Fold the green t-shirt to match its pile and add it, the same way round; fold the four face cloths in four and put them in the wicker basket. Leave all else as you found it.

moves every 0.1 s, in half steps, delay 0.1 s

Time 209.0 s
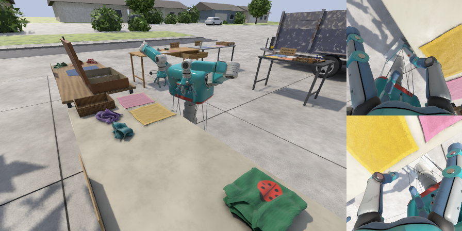C529 R474610580500600500570500571035t500476623i595500609m500524623r404500609e438544640 L520610535500600500429500429035t500524623i596500609m500476623r404500609e592562514

B508460472
L500498500500498500500 B506458477
B504456483
B503454490
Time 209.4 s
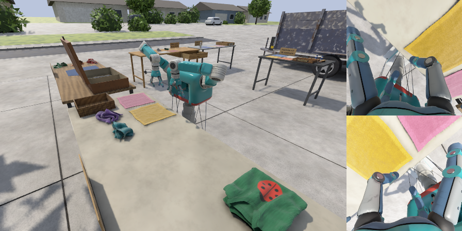C529 R463610586500600500580500560035t500476623i595500609m500524623r404500609e436544651 L502610534500600500420501440035t500524623i596500609m500476623r404500609e568562502

B501453497
B500452503
B499452501
L503496503
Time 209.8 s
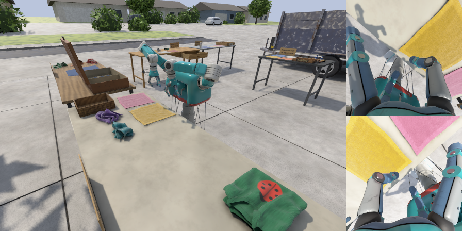C529 R459610587500600500582500557035t500476623i595500609m500524623r404500609e435544654 L497610534500600500418501443035t500524623i596500609m500476623r404500609e560562499

B506452499
B521452493
B537454510
R494504492501498498500 B547456519
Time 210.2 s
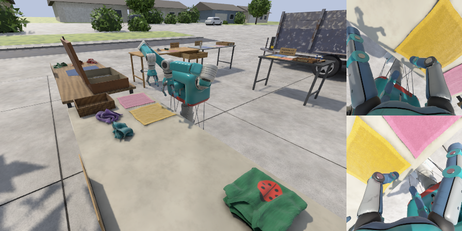C529 R452610588500600499584501554035t500476623i595500609m500524623r404500609e432544656 L488610533500600500416500446035t500524623i596500609m500476623r404500609e551562496

L504500495 B550457521
R505494504 B547457522
B536458523
B522458523
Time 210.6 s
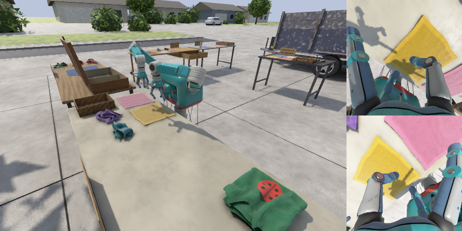C529 R435610576501600500584500554035t500476623i595500609m500524623r404500609e415544645 L470610521501600500416501446035t500524623i596500609m500476623r404500609e534562485

hold
hold
hold
hold
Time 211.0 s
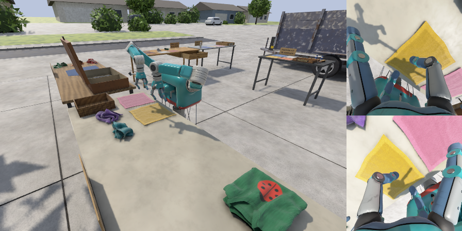C529 R435610571500600500581500559035t500476623i595500609m500524623r404500609e409544638 L473610518500600500419500442035t500524623i596500609m500476623r404500609e536562484

L496498502
R503496503
hold
hold
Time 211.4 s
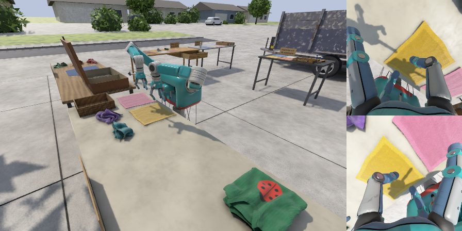C529 R434610572500600500582500558035t500476623i595500609m500524623r404500609e409544639 L471610518500600500418500443035t500524623i596500609m500476623r404500609e534562484

hold
hold
R503502503t500499500m500501500 L503502503t500501500m500499500 B500500500
R503510503 L502510504
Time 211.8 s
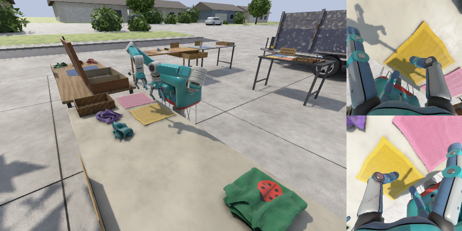C529 R434610572500600500582500558035t500476623i595500609m500524623r404500609e409544639 L471610518500600500418500443035t500524623i596500609m500476623r404500609e534562484

R503522500 L502522504
R506534500 L502534504
R506546500 L502544504
R506552500 L502550507
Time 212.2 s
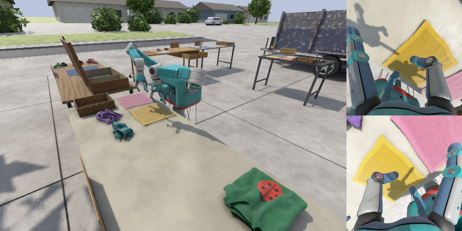C529 R435617571500600500582500558037t500475623i595500609m500525623r404500609e408546637 L471617519500600500418501443037t500525623i596500609m500475623r404500609e534564483

R506556500 L504554508
R506558500500502500500 L504558508
R507556501 L502556507
R507556501 L502554507
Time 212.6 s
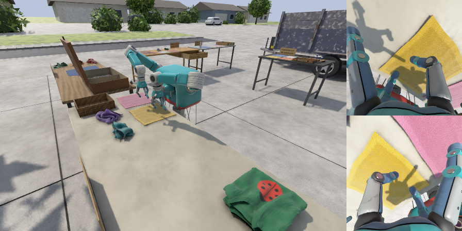C529 R436630571500600500582500557037t500475623i595500609m500525623r404500609e407550633 L472629520500600500418501443037t500525623i596500609m500475623r404500609e532568481

R506556500 L505556507e488518495
R506556500 L503556505
R504556501 L502554507
R507556501 L502552507
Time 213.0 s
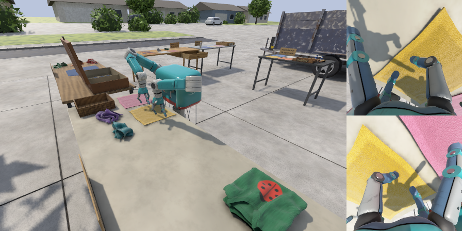C529 R437643571501600500582500557037t500475623i595500609m500525623r404500609e406556629 L472642522500600500418501443037t500525623i596500609m500475623r404500609e529573480

R507548501 L502546507
R504538501 L503538505
R502524501e507506485 L503526505
R503514500e507502488 L502514504499502502500
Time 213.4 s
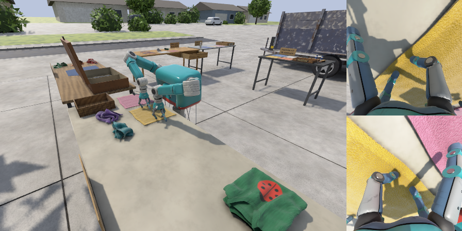C529 R438653571501600500582499557037t500475623i595500609m500525623r404500609e405561624 L472652523500600500418501443037t500525623i596500609m500475623r404500609e526578478

R503504500e502504494 L502504501
L502500501500500500500
hold
R500498500502502501500
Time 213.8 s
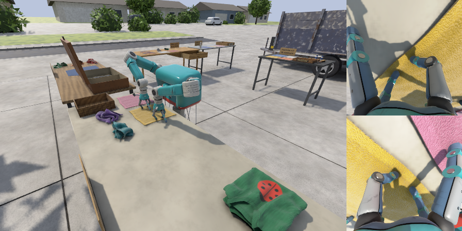C529 R438654571501600500582500557037t500475623i595500609m500525623r404500609e406561623 L472653523500600500417500444037t500525623i596500609m500475623r404500609e525579478

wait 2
R502502501t500499500 L500502500
L501504498
R502502501 L503504500
Lm500499501
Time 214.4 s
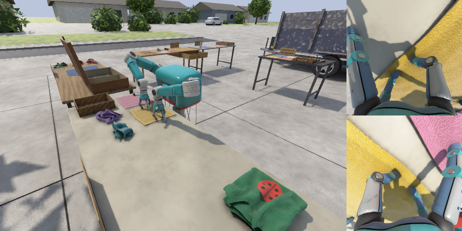C529 R438654571500600500583500556037t500475623i595500609m500525623r404500609e406561622 L472654523500600500417500444036t500525623i596500609m500475623r404500609e525579478

hold
Rm500500501
Rt500503500i501500500m500497501 Lt500497501m500503501
Rt500504500m500496500 Lt500496500m500504500
Rt500505500m500495500 Lt500495500m500505500
Rt500504500m500495500 Lt500495500m500505500
Rt500504500m500495500 Lt500495500m500504500
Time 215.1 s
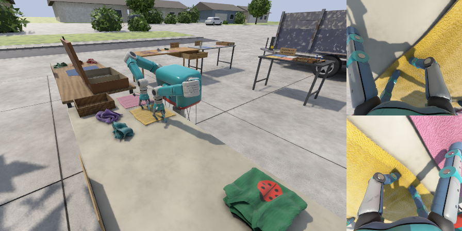C529 R438654571500600500583500557029t500479623i596500608m500521623r404500609e406561622 L472654523500600500417500444028t500521623i596500609m500479623r404500609e525579478

Rt500504500m500495500 Lt500496500m500504500
Rt500504500m500495500 Lt500496500m500504500
Rt500504500m500496500 Lt500496501
Rt500504500m500496500 Lm500503501
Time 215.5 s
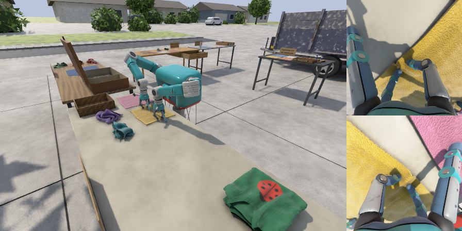C529 R438654571500600500583500556018t500484623i596500609m500516623r404500609e406561622 L472654523500600500417500444018t500515622i596500609m500484622r404500609e525579478

Rt500504500m500496500 Lt500496501m500503501
Rt500504500m500496500 Lt500496501m500504501
Rt500504501m500496501 Lt500496500m500504500
Rt500504501m500496501 Lt500495500m500505500
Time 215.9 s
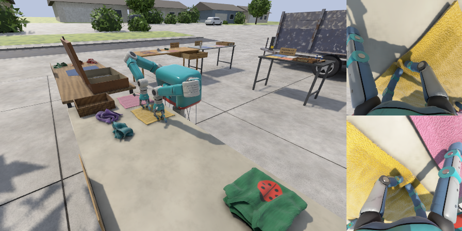C529 R438654571500600500583500556009t500489623i596500609m500511623r404500609e406561622 L472654523500600500417500444009t500509623i596500609m500487623r404500609e525579478

Rt500504500m500495500 Lt500495500m500505500
Rt500505500m500494500 Lt500499500m500502500
Rt500506499m500493499 Lt500493496i499500501m500511495r501500501
Rt500506499m500498499 Lt500486491i496500503m500520488r505500504
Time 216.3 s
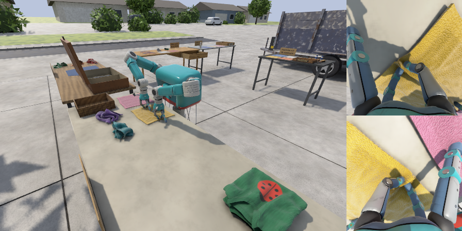C529 R438654571500600500583500556004t500492624i596500609m500509625r404500609e406561622 L472653523500600500417500444006t500508624i596500609m500489624r404500609e525579478

Rt500508496m500488494 Lt500482489i495500504m500525484
Rt500514491i497500503m500479487r503500503 Li495500504r505500504
Rt500518487i494500505m500472481r506500505 Li495500504r505500504
Rt500518488i494500505r507500505 Li495500504r505500504
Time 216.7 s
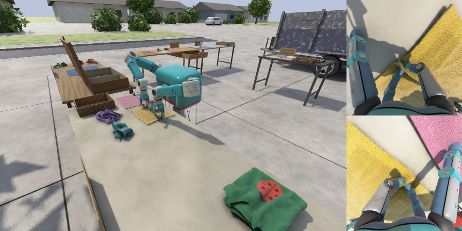C529 R438654571500600500583500557002t500493624i595500610m500508624r405500610e406561623 L472654523500600500417500444002t500506623i591500613m500491623r409500613e525579478

Ri494500504r506500504 Li494500504r506500504
Ri495500504r505500504 Li494500504r506500504
Ri494500504r506500504 Li494500504r506500504
Ri494500504 Li494500503r506500503
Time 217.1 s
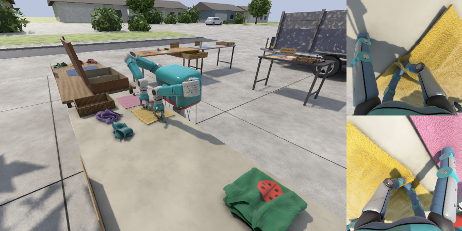C529 R438654571500600500583500556001t500493624i588500615m500508624r412500615e406561623 L472654523500600500417500444002t500506623i585500617m500491623r415500617e525579478

Rr505500503 Lr505500503
Ri496500502r505500503
Ri496500502r505500503 Li496500502r504500502
Li496500502r502500501
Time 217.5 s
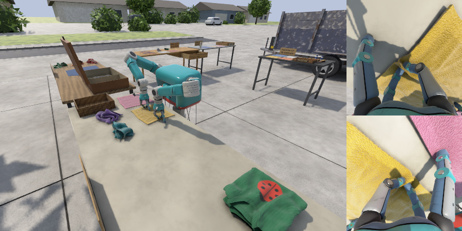C529 R438654571500600500583500556001t500493624i582500619m500508624r418500619e406561623 L472654523500600500417500444002t500506623i579500620m500491623r420500620e525579478

Ri496500502 Lr502500501
Lr502500501
Ri497500501
Ri497500501
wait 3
R499500502 L503500500
R499494502 L503494500
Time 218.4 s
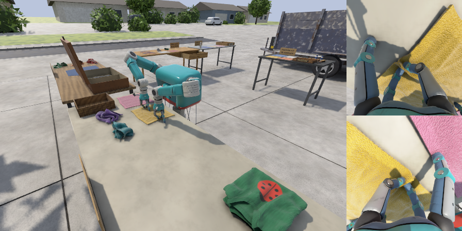C529 R438654571500600500583500557001t500493624i576500622m500508624r421500621e406561623 L472654523500600500417500444002t500506623i576500622m500491623r423500621e525579478

R502484501 L502484501501500498500
R503472503501500498500 L503474503503500497500
R505462504501500496500 L503462503503500497500
R505456504502498494500r501500500 L506456502501500496500
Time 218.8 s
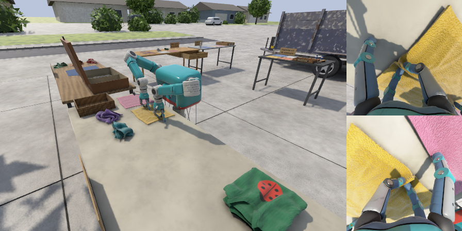C529 R438651571501600501583499556001t500493624i576500622m500507624r421500621e406560624 L472651523501600501417501444002t500506623i576500622m500491623r423500622e526578478

R508452506505498494500 L507452504502500494500
R510450506505500494500r501500500 L509452505506500492500e506476508
R512452507506500492500r502500501 L509452508506500492500
R512452510505500491500 L511452509505500491500
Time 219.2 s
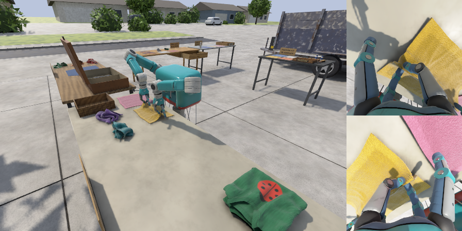C529 R439642572505600504582494557001t500493624i576500622m500507624r422500621e406557628 L474641524505600504418506444002t500506623i576500622m500491623r423500622e528573480

R515454510505500491500r502500501 L514454509506500490500
R517456511508500491500 L515454510506500490500
R518456513508500491500 L517456511508500491500
R520458514507500488500 L518458513508500491500
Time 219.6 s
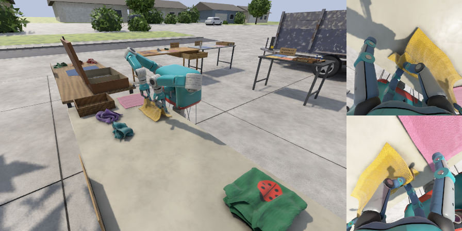C529 R443632574512599508581485556001t500493624i576500622m500508624r424500622e405554631 L477631526512599508418515444002t500506623i576500622m500491623r423500622e529570481

R521460515507500488500 L518460513507500488500
R521462515509500489500 L520462514509500486500
R520468514509500489500 L520468514507500488500
R517476511506500490500 L517474511505500491500
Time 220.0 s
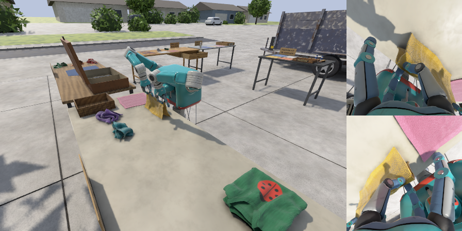C529 R447623577520597514580475555001t500493624i576500622m500508624r424500622e405553633 L481623529521597514420525445002t500505623i576500622m500490623r423500622e530567482

R511484509 L511482509505500494500
R508488506503500497500 L506488505
L504494501501500498500
hold
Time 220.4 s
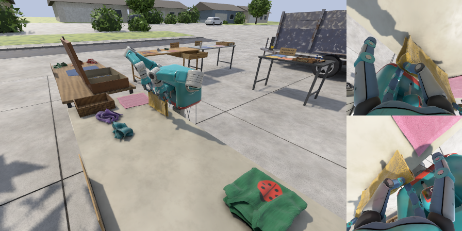C529 R449620579525595517578469554001t500493624i576500622m500508624r424500622e405553633 L483619531525595518421531446002t500505623i576500622m500490623r423500622e531566482

hold
R502498501
hold
hold
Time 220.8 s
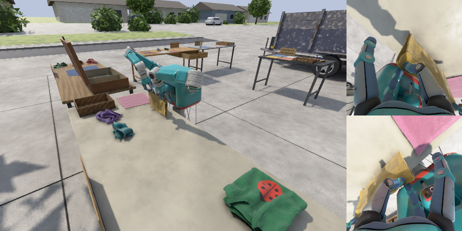C529 R450620579525595518578469554001t500493624i576500622m500508624r424500622e405553633 L483619531525595518421531447002t500505623i576500622m500490623r423500622e531566482

R503498503
hold
R502498501
hold
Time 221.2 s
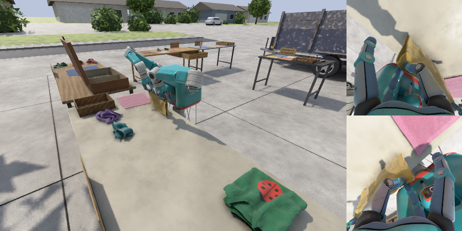C529 R450620579525595518578469554001t500493624i576500622m500508624r424500622e405553633 L483619531525595518421531447002t500505623i576500622m500490623r423500622e531566482

hold
hold
hold
hold
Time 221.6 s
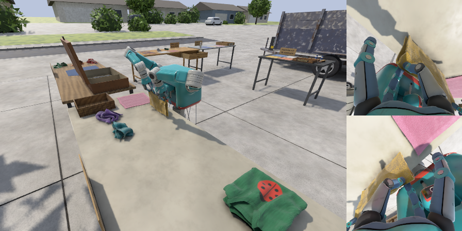C529 R450620579525595518578469554001t500493624i576500622m500508624r424500622e405553633 L483619531525595518421531447002t500505623i576500622m500490623r423500622e531566482

hold
hold
hold
hold
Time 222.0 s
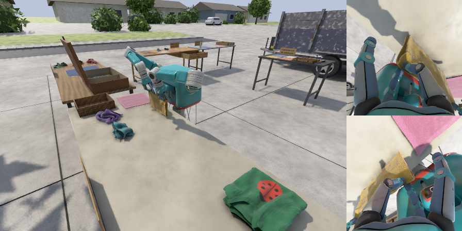C529 R450620579525595518578469554001t500493624i576500622m500508624r424500622e405553633 L483619531525595518421531447002t500505623i576500622m500490623r423500622e531566482

hold
hold
hold
hold
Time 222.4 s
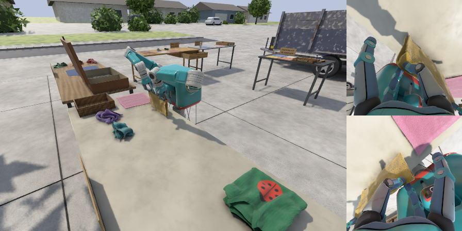C529 R450620579525595518578469554001t500493624i576500622m500508624r424500622e405553633 L483619531525595518421531447002t500505623i576500622m500490623r423500622e531566482

hold
hold
hold
hold
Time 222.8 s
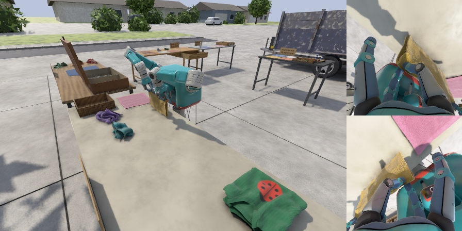C529 R450620579525595518578469554001t500493624i576500622m500508624r424500622e405553633 L483619531525595518421531447002t500505623i576500622m500490623r423500622e531566482

hold
hold
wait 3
R498500499 L500500500
R495504496501500498500 L495504496500498497500
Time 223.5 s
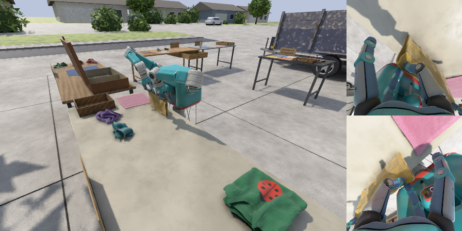C529 R450620579525595518578469554001t500493624i576500622m500508624r424500622e405553633 L483619531525595518421531447002t500505623i576500622m500490623r423500622e531566482

R488508493504500495500 L488508493502498494500
R481514489505500494500 L482514487505500494500
R476520485505500491500 L477520484506500492500
R473524480506500490500 L474526481506500490500
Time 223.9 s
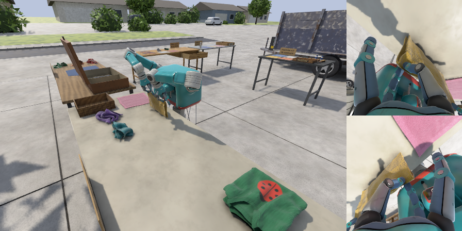C529 R447622578528594520577466553001t500493624i576500622m500508624r424500622e403556632 L481621529528594520423535447002t500505623i576500622m500490623r423500622e528568482

R468530479508500491500 L468530479506500490500e466518500
R468534479508500491500 L467532477506500492500e465520502
R468534479505500491500 L470534480506500492500e466526500
R468534479505500491500 L471534478506500490500e465526502
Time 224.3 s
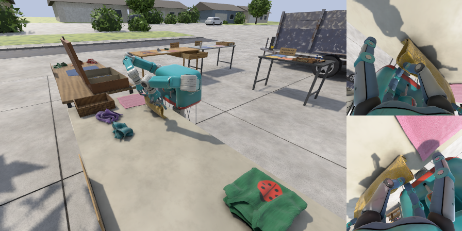C529 R441629573535590525574457551001t500494624i576500622m500508624r424500622e401564627 L474628524535590524426543449002t500505623i576500622m500490624r423500622e521572481

R468534479506500492500 L470534477506500490500
R468534479506500492500 L468534479506500492500
R468534479505500491500 L470534480506500492500
R470532480505500491500 L470534480504500493500
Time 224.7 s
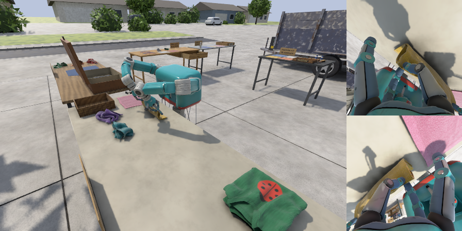C529 R434637568541586529571449549001t500494624i576500622m500508624r424500622e400574622 L467636519542586529429551451002t500505623i576500622m500490624r423500622e513579482

R470534480506500492500 L470534480504500493500
R470534477505500494500 L471534478505500494500
R471532478505500494500 L471532478505500494500
R471528481504500495500 L471528481504500493500
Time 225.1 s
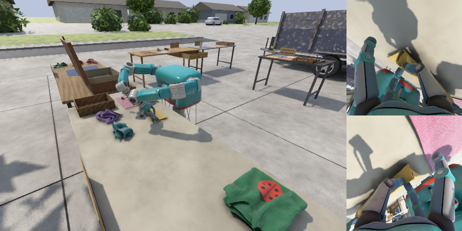C529 R427645563547582533568443546001t500494624i576500622m500508624r424500622e401584617 L460644515547582533432557453002t500505623i576500622m500490624r423500622e505586484

R476524485501500496500 L474522484
R482516487501500496500 L482518487501500498500
R489510491 L489510491501500498500
R494504495 L494504495
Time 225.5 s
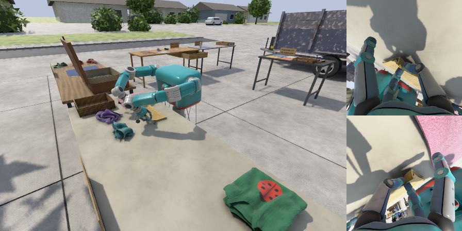C529 R421650560550579534565439545001t500494624i576500622m500508624r424500622e404592611 L454650511550579535435561455002t500505623i576500622m500490624r423500622e498591487

hold
R500498500 L502498501500500500500
hold
R502498501
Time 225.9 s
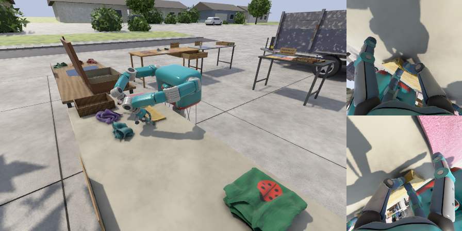C529 R420651559550579535565439545001t500494624i576500622m500508624r424500622e405593610 L454651510551579535435561455002t500505623i576500622m500490624r423500622e497592487

R502498501501500498500t500517489m500474482 Lt500485490m500524484
Rt500511493i505500498m500482488r495500497 Lt500491494i505500498m500517489r495500497
Rt500499497i512500494m500497495r488500493 Lt500503498i513500493m500504496r487500492
Rt500490499i515500491m500508498r485500491 Lt500511500i515500491m500494499r485500491
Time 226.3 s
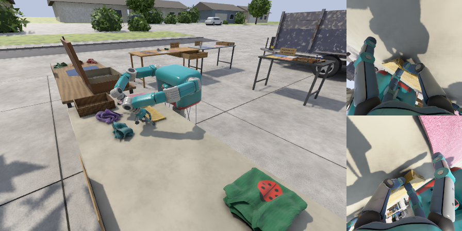C529 R420652559551579535565438545001t500494624i576500621m500508624r424500622e406594610 L454651510551579535435561455002t500505623i577500621m500490624r423500621e497592487

Rt500489500i512500492m500510499r485500490 Lt500512501m500492500r487500491
Rt500489501i509500493m500511501r489500492 Lt500511501i508500494m500491501r491500493
Rt500496501i507500494m500506501 Lt500504501i507500494m500496501
Rm500502500
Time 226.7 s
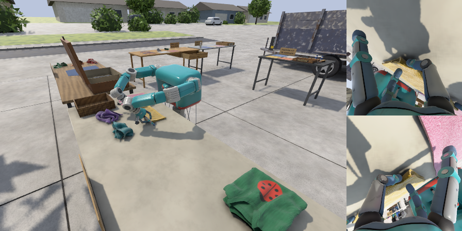C529 R420652559551579535565438545020t500483623i591500613m500516622r407500611e406594610 L454651510551579535435561455020t500517623i591500613m500484623r407500611e497592487

Rt500501500 Lt500499500
Rt500501500m500499500 Lr499500499
R500496500 L498498499
R490494494 L488494493
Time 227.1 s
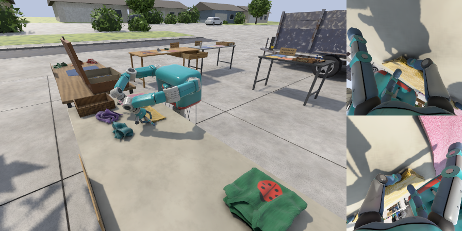C529 R420652559551579535565438545022t500482623i596500609m500518623r404500609e406594610 L453651510551579535435561455022t500517623i594500610m500482623r404500609e497592487

R480492486 L480492486
R479488485 L479488485
R480484486 L478482486
R482476487 L481474489
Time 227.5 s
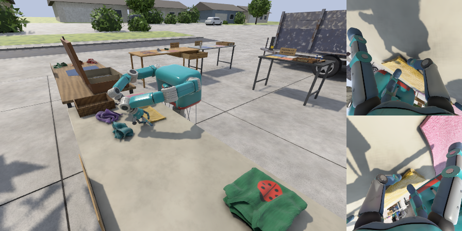C529 R416650556551578535565438545021t500483623i596500608m500517623r404500609e410596606 L449649507551579535435562455022t500517623i594500610m500482623r404500608e494593490

R485474490 L485472490
R491480495 L492482494
hold
L502496501
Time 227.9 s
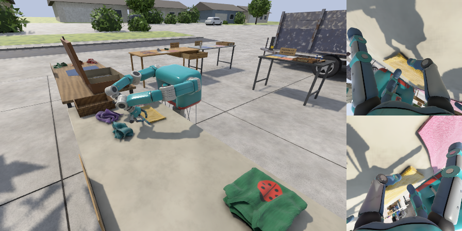C529 R413646554551579535565438545021t500483623i596500608m500517623r404500609e417598600 L446645505551579535435561455022t500517623i594500610m500482623r404500608e491591492

hold
hold
L502498501
R502496501499500502500t500491500m500509500 L503496500t500508500m500492500
R504496501499498502500t500488500m500512500 L504494498499500502500
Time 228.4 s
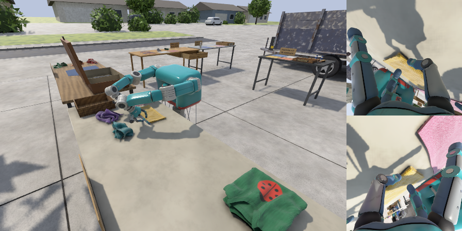C529 R413646554551579535565438545022t500482623i596500608m500517623r404500609e417598600 L446645505551579535435561455022t500518623i594500610m500482623r404500608e491591492

R504492501496496502500 L505490497497500503500
R506488500493492502500 L508484494496500507500m500497500
R507484501490490502500 L510478488494500510500
R510482501487486503500 L513474485493500512500
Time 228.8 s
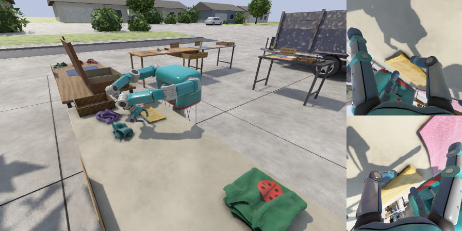C529 R413645554548581534563441550044t500471623i596500608m500528623r404500609e414595602 L447643504548581533433558454037t500525623i594500610m500475623r404500608e493590491

R510478501485484503500 L515472482490500512500
R513476500482482503500 L515472482488500514500
R517478499479478506500 L518472481490500515500
R520482498476476506500 L518474481490500515500
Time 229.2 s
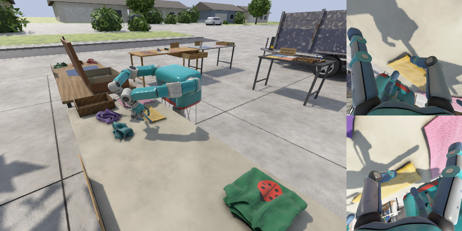C529 R416641553542586530557449564045t500471623i596500608m500529623r404500609e409588607 L450638499539588527427547450037t500525623i594500610m500475623r404500608e500584487

R523486498478472505500 L520476483490500515500
R523492498482470506500 L520478485490500515500
R525496495485468506500e506478502 L524478487490500515500
R528498495486468504500 L527478489490500515500
